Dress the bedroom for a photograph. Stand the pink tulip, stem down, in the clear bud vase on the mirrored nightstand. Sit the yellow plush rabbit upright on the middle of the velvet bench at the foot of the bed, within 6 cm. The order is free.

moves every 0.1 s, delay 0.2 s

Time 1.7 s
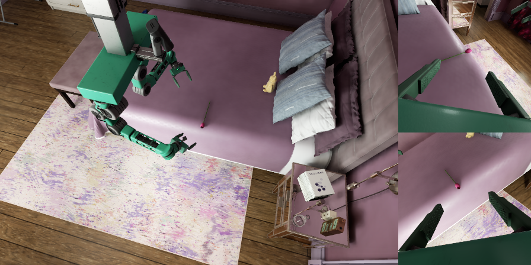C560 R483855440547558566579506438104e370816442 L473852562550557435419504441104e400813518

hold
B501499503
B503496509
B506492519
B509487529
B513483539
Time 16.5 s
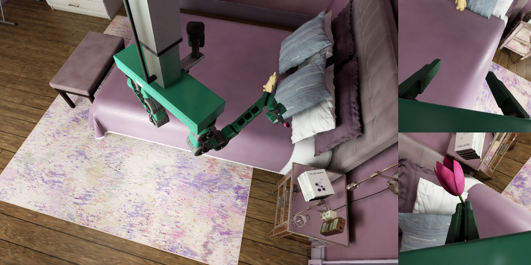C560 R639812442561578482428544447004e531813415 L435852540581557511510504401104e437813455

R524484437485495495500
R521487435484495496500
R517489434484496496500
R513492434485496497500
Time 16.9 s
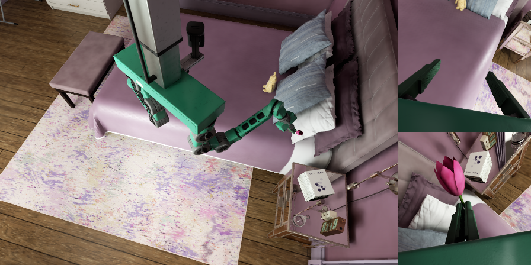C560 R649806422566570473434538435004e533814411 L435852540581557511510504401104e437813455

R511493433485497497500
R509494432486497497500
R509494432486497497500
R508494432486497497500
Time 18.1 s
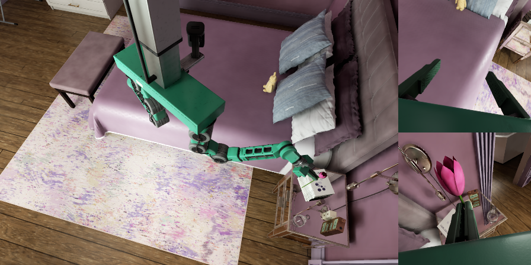C560 R661799345574545450443503418004e533817394 L435852540581557511510503401104e437813455

R507503441
R506504450
R505504462
R503504476
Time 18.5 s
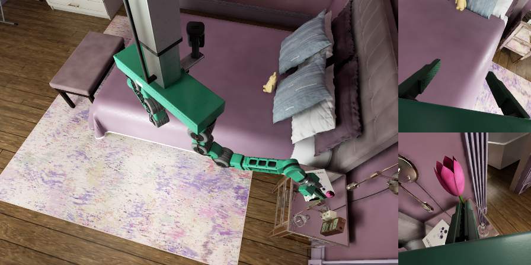C560 R664799321575543449444500417004e538814386 L435852539581557511510503401104e437813455

R502503489500500500500
hold
hold
hold
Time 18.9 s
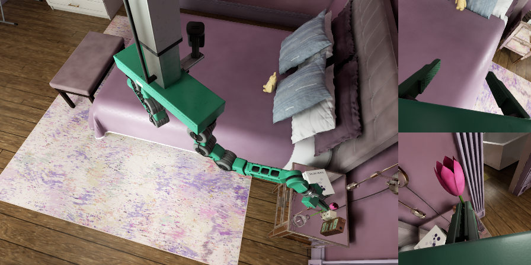C560 R665801310575543449444500417004e541812381 L435852539581557511510503401104e437813455

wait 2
R500502501
R500505501
R500508501
R500510501
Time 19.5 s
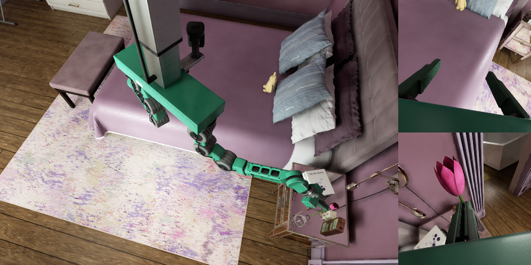C560 R665801310575542449444500417004e541812382 L435852539581557511510504401104e437813455

R500511502
R500513502
R500514501
R500516500
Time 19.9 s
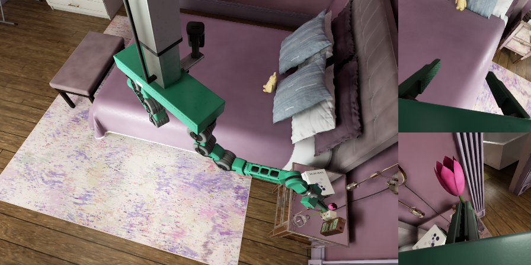C560 R665804310575542449444500417004e540813382 L435852539581557511510504401104e437813455

R500516500
R500518500
R500519500
R500521500
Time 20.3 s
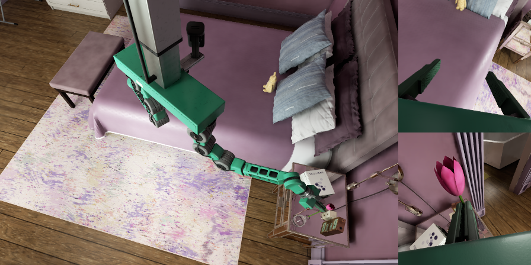C560 R665810311575543449444500417004e539815383 L435852539581557511510504401104e437813455

R500522500
R500523500
R500524500
R500524500
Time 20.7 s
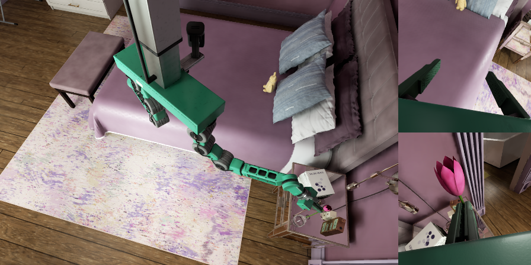C560 R665817311575543449444500417004e537816384 L435852539581557511510504401104e437813455

R500523500
R500522500
R500522500
R500520500
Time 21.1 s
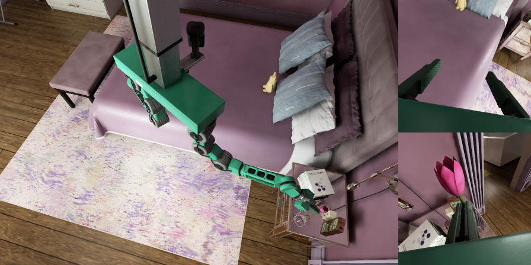C560 R666826311575543449444500417004e535818385 L435852540581557511510504401104e437813455

R500518500
R500517500
R500516500
R500515500
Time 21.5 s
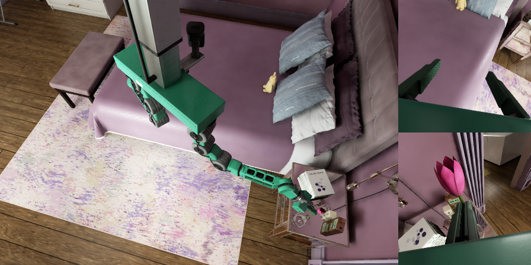C560 R665834311575543449444500417004e534819385 L435852540581557511510504401104e437813455

R500513500
R500512500
R500510500
R500509500
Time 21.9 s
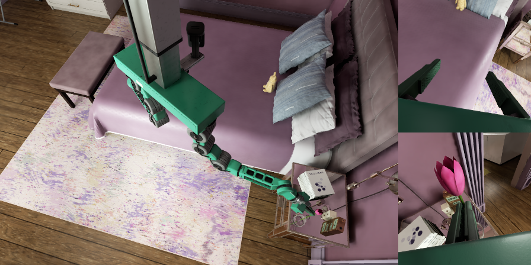C560 R665840311575543449444500417004e534820385 L435852540581557511510504401104e437813455

R500507500
R500506500
R500504500
hold
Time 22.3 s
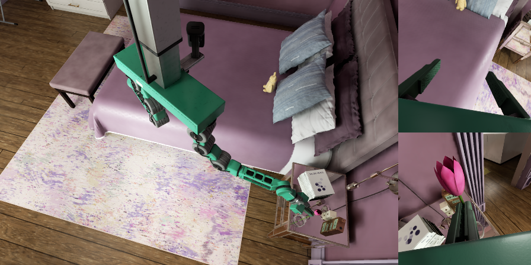C560 R666844311575542449444500417004e534821386 L435852540581557511510504401104e437813455

hold
hold
R500500500500500500539
hold
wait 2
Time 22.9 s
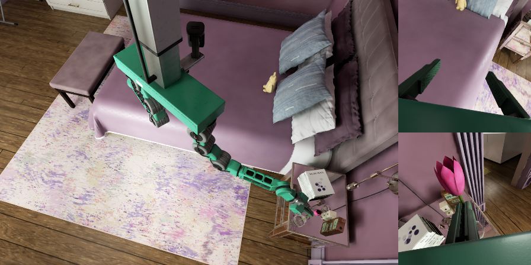C560 R666844311575542449444500417004e534821386 L435852539581557511510504401104e437813455

hold
hold
hold
hold
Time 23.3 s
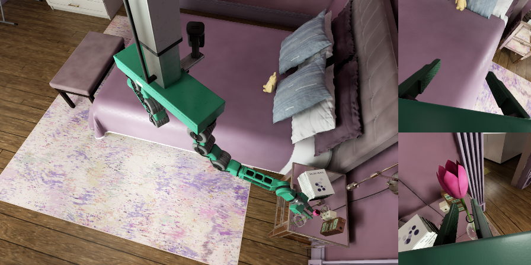C560 R666844311575542449444500417032e534821386 L435852539581557511510504401104e437813455

hold
hold
R494499503
R485498510
R472497519
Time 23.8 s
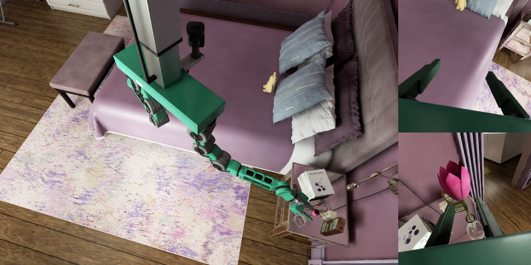C560 R665844311575542449444500417045e534821386 L435852539581557511510504401104e437813455

R461496527
R452494531502500504500
R447494533506500510500
R445493532510500515500
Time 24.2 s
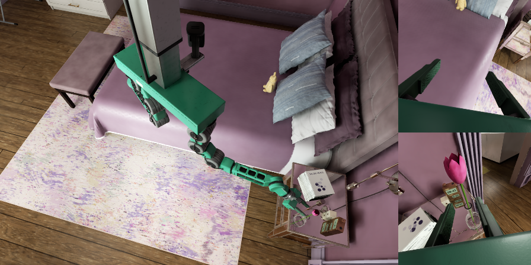C560 R654843318575543449444500417045e524824391 L435852539581557511511504401104e437813455

R444493531513500519500e475499512 Le500499500
R443493531514500521500
R441493531515500522500
R443493530515500521500
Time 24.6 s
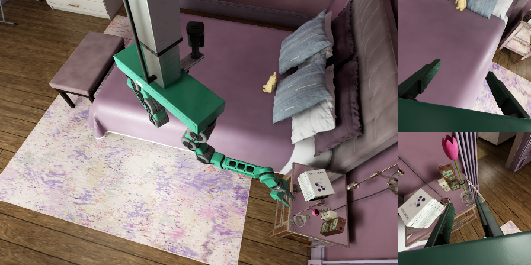C560 R633841330565562456444500417045e511825397 L435852540581557511511504401104e437813455

R446492528513500519500
R454493523510500516500
R464494518507500512500
R477496511505500507500
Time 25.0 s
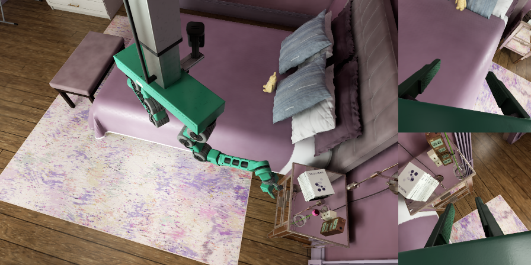C560 R612838341546583469444500417045e505822400 L435852539581557511511504401104e437813455

R489498505
hold
hold
R500500500
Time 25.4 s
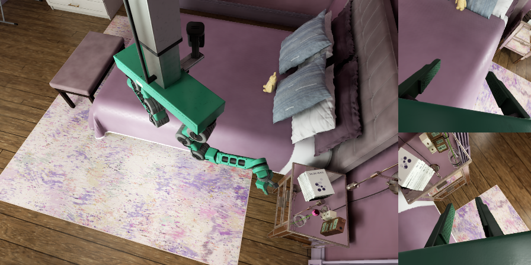C560 R604836345539588473444500417045e503820401 L435852540581557511511504401104e437813455

hold
B504501505
B512504513
B522508524
B531511533
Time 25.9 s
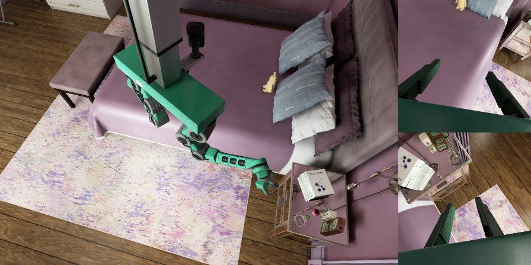C560 R604836345539588474444500417045e503820402 L435852539581557511511503401104e437813455

B540514543
B547517551
B553520558
B559522564
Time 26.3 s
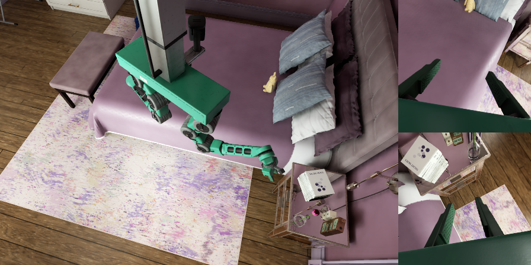C560 R617837370541588477452500412045e512820417 L431852548580557518520504402104e441813464

B562524568
B565526571
B567527573
B568527575
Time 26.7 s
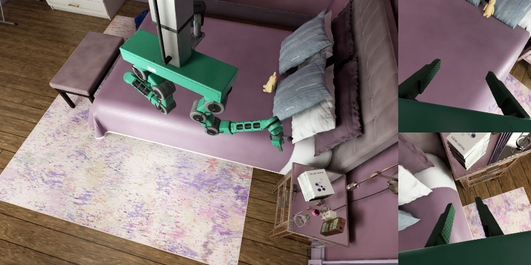C560 R637836423545588485468500405045e524820450 L422852565575557532537504407104e447813484

B567526574
B565525572
B563524569
B558523564
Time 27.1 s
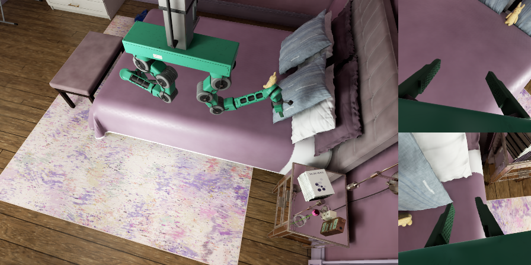C560 R647836489547588495489500401045e531820491 L407852582567557548556504417104e448813508

B553521558
B546517550
B539514542
B530510533
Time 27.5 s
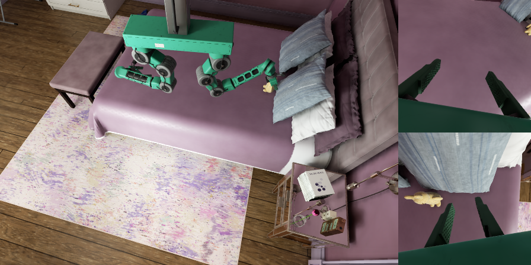C560 R644836548547588504508500400045e530820528 L390852594557557559570504429104e445813529

B522507524
B513504514
hold
hold
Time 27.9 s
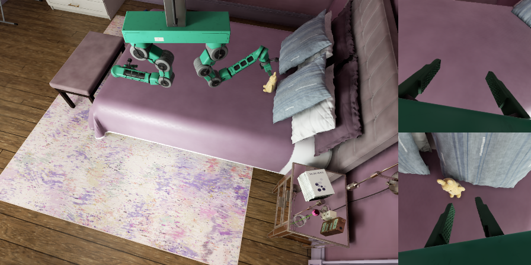C560 R637837579546588508518500402045e526820548 L380852600551557565577504436104e442813540

hold
hold
hold
hold
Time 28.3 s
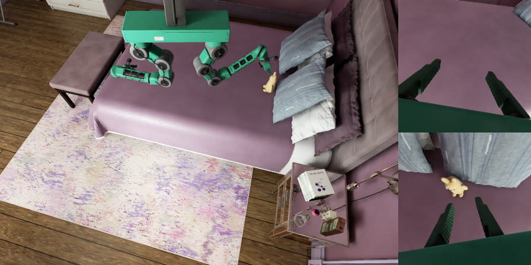C560 R637836581546588509519500402045e526820549 L380852599550557565578503437104e441813541

hold
R506509508500503500540
R512519517500506501540
R519530527500511501540
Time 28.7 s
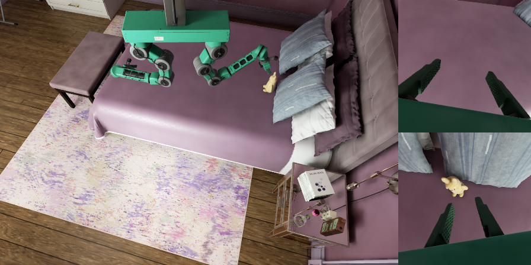C560 R637837581546588509519500402045e526820550 L380852599550557565578503437104e441813541

R522533531500515501540
R522535532500516500540
R521532530500514500540
R516526524500510500540
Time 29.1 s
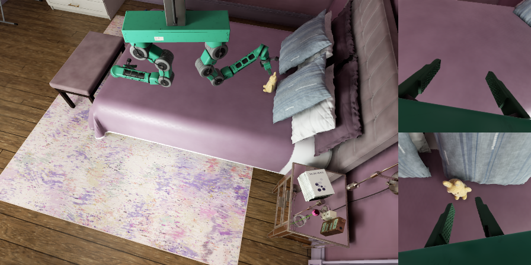C560 R643846589546589503506500400046e532821552 L380852599550557565578503437104e441813541

R512519517500507500538
R507511509
hold
hold
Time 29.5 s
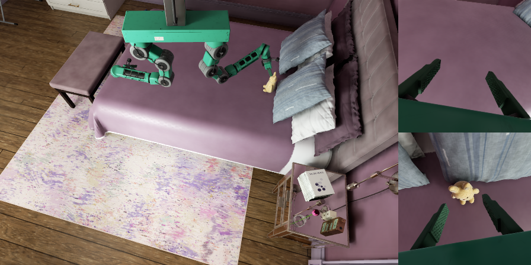C560 R649856599545589496491500400080e540821557 L380852600550557565578503437104e441813541

hold
hold
hold
hold
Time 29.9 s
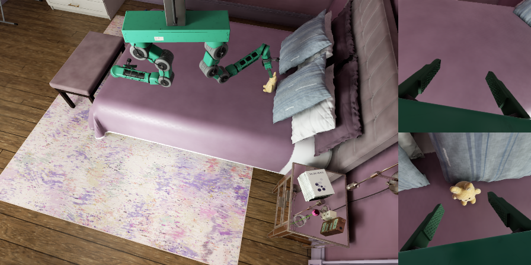C560 R650858600545589496490500400100e541821558 L380852599550557565578504437104e441813541

R505509501
R510518502
R515529501
R518533501
R520538499
R520539499
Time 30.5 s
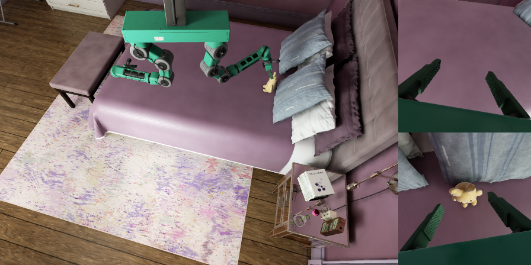C560 R653863600545589496490500400100e543822559 L380852599550557565578504437104e441813541

R519536499
R516531499
R512524499
R509517499
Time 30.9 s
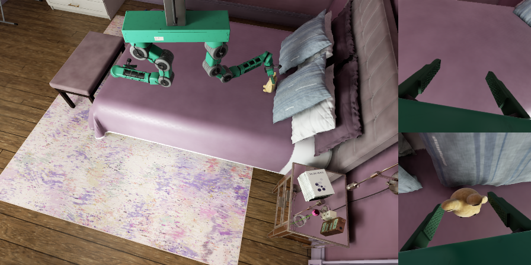C560 R661878600545589495490500400100e548822560 L380852599550557565578503437104e441813541

R505510500
hold
R500501500
hold
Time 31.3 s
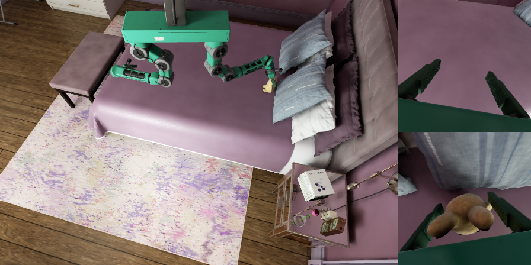C560 R665885600545589496490500400100e551822562 L380852599550557565578503437104e441813541

hold
R500500500500501500460
R500500500500501500460
R500500500500500500460
hold
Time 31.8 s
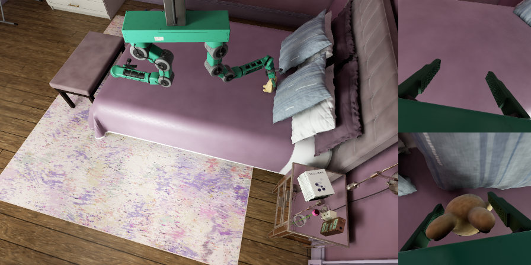C560 R665885600545589495490500401100e551822562 L380852599550557565578504437104e441813541

R500500500500500500460
R500500500500500500462
hold
hold
